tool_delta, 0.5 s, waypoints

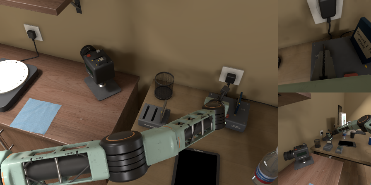R 314 857 730, 32 55 78, 93 0 -38, 2. Camera 912, -1 74 67, 100 1 0

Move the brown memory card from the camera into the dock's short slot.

R500500500500500500498
